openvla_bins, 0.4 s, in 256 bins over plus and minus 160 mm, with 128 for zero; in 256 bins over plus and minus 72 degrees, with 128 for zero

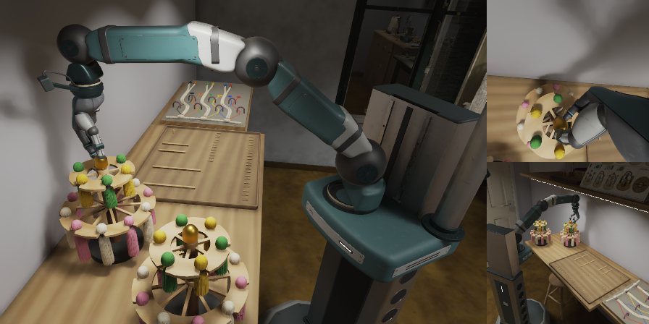R -330 -16 735, 38 92 6, -60 20 77, 11, tips 17 28 125, 16 65 126, 7 44 68. Base. Camera 658, 6 -86 -51

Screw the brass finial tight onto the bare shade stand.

132 128 129 123 202 173 0 128 128 128 128 128 128 128 128 128 128 128 128
